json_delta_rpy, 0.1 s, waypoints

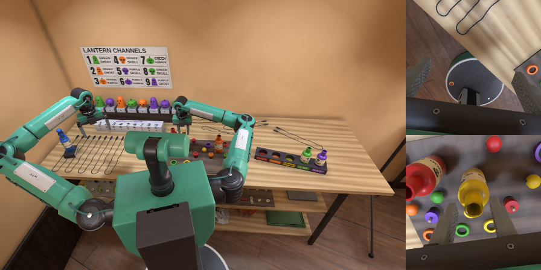R 623 -143 148, 0 0 -100, -28 -96 0, 43. L 558 310 302, 0 -1 -100, 29 -96 0, 110. Base. Camera -415 -48 1010, 74 -15 -65, -22 -97 -2

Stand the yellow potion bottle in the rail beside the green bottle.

{"right": {"position": {"x": -0.9, "y": -0.3, "z": -19.9}}, "left": {"position": {"x": 0.2, "y": 0.0, "z": -0.1}, "rotation": {"roll": 0.1, "pitch": 0.0, "yaw": -0.2}}, "base": {"forward": -0.1, "left": 1.0, "turn_left": 0.0}}
